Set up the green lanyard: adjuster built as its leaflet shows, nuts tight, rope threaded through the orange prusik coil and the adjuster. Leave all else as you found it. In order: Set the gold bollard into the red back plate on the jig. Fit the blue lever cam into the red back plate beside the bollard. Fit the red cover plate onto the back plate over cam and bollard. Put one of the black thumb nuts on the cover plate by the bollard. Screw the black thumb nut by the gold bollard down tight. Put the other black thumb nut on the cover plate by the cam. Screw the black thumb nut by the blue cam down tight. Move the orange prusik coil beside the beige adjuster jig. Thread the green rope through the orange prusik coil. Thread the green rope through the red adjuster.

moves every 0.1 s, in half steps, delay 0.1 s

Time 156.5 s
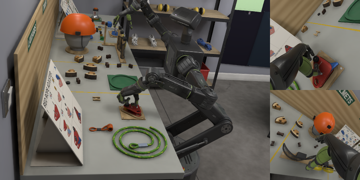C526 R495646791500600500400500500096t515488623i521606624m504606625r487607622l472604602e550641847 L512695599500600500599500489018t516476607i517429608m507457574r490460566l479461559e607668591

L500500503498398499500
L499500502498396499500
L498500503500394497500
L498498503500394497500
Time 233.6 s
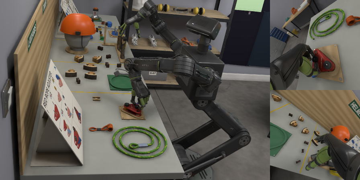C526 R508646742500600500400500491096t515488623i521606624m504606625r487607622l472604602e558641803 L525696598500600499442501582012t517472607i517434609m506457574r490460566l479461559e569626579

hold
Lt500496497i502509496m500500499r500500499l500500499
Lt501487493i503518491m500500497r500500497l500500497
Lt502481490i505523487
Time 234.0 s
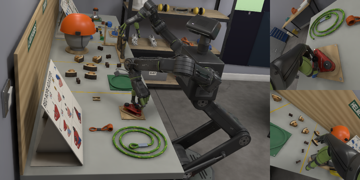C526 R508646742500600500400500491096t515488623i521606624m504606625r487607622l472604602e558641803 L525696598500600499442501582009t517470606i518434608m506457573r490460565l479461559e569626579

Lm500500497r500500497
Lt503480490i505523487m500500497r500500497l501499498
Lm500500497l501499498
Lm500500497r500500497l501499498
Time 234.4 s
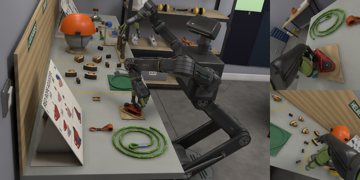C526 R508646742500600500400500491096t515488623i521606624m504606625r487607622l472604602e558641803 L525696598500600499442501582009t518470606i517435608m506457569r490460561l479460556e569626579

L500500500500504500500m500500497r500499497l500500498
L501500501500520500500t502481490i505522487m500500497l500500498
L503498500500536500500t501483491i504521488m500500497r500499497l500500498
L501500499500544500500l500499498
